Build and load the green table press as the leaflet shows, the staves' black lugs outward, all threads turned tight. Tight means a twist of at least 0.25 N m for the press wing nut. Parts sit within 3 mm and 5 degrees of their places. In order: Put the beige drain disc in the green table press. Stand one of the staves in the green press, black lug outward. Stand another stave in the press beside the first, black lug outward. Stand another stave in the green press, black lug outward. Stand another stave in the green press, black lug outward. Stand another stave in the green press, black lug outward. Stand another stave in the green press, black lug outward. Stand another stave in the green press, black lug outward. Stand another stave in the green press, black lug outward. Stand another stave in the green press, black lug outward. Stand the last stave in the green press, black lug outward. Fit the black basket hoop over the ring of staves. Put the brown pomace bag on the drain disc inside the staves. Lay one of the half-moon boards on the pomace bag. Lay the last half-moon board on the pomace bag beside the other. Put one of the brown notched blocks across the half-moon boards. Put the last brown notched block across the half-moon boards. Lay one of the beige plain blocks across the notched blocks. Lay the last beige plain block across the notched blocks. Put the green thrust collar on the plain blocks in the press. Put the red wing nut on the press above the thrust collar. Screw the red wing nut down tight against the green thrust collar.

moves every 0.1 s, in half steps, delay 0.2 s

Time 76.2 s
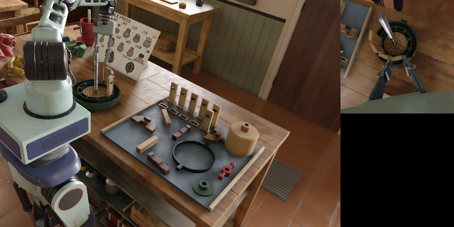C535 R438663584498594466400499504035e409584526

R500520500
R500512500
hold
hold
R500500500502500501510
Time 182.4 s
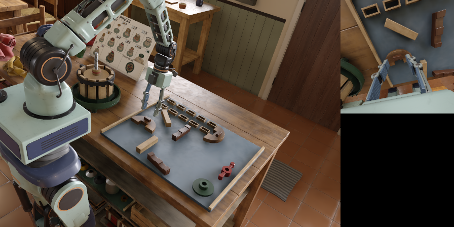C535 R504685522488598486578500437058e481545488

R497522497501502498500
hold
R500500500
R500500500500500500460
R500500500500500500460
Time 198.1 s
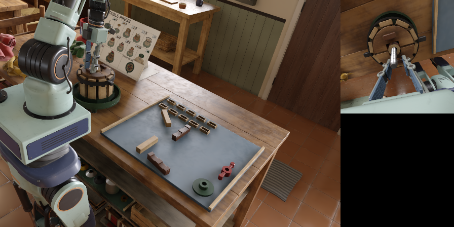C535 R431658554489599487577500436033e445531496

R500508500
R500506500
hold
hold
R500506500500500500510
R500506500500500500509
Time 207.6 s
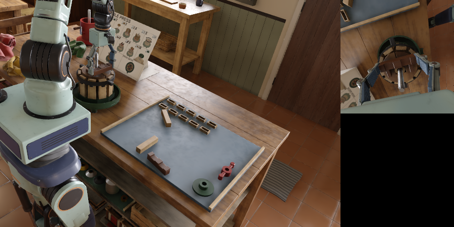C535 R444659555500600500436500423109e429527494

R497500501
R497502503
R497506503499500502500
R497508501
R500506500
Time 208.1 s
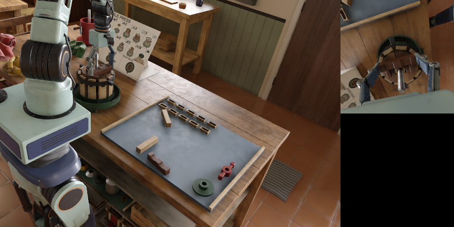C535 R444660555500600500436500423109e429527494

hold
hold
R500504500503500499513
hold
hold
hold
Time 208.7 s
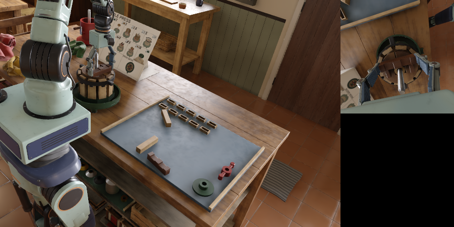C535 R444661555499600500437499423110e429528495

R503484499
R502456501
R500438500
R498436499
R500452500498500499500
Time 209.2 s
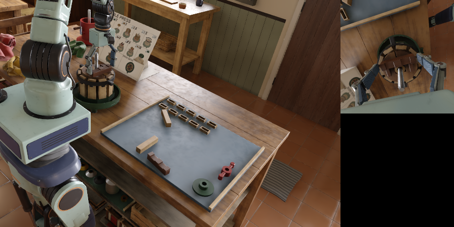C535 R444657555499600501437500423122e429526493

R500476500
hold
hold
hold
R520510476501490503512
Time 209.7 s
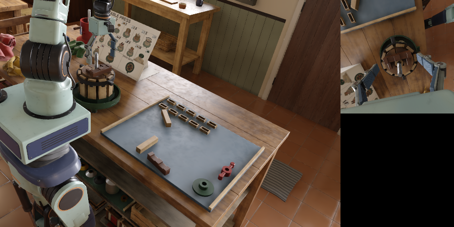C535 R444647555499600500437500423122e428522487

R540522450504480506500
R560530426506470507500
R571536412505462509500
R575540403505458509500
R577540403504460511500
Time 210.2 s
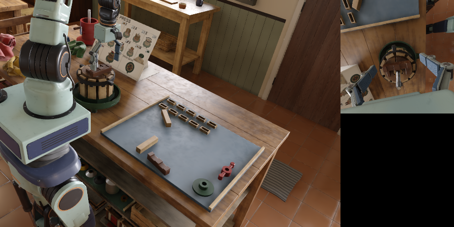C535 R454652543495600502451500413134e437519482

R578542402502460510500
R577542403502458510500
R576540401500458509500
R578538402499460511500
R578540402498458510500
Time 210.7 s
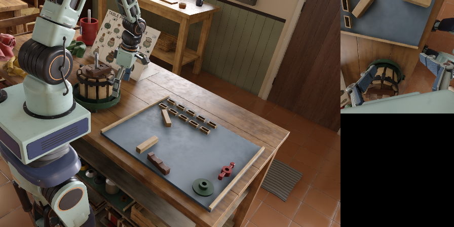C535 R473662520486599503483500401134e453520476

R579542404498458510500
R578542402498458508500e581538473
R579540400498460508500e576540469
R579540400496460509500e569544474
R577538403494460508500e563546478
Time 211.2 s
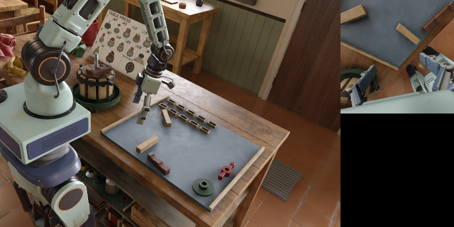C535 R494673493477597495522501402134e475528470

R579540404493458506500
R576538407493460506500
R562530423495468506500
R545522446497478503500
R523512473496488498500
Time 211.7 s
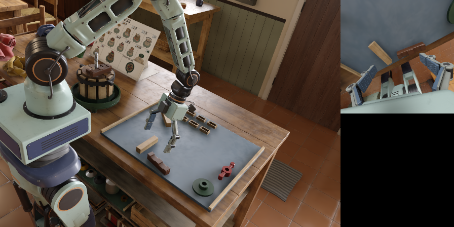C535 R515684467473595482557501418134e493541463

hold
R500498500
hold
R500500500500500500500
hold
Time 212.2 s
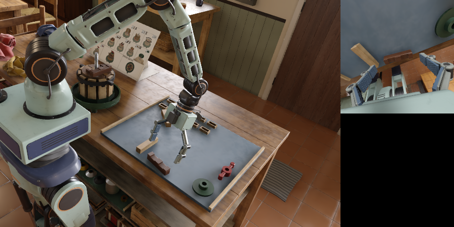C535 R521687459474594477565500424134e496545462

R497514497
R490538489
R485552484
R486548487
R490532493
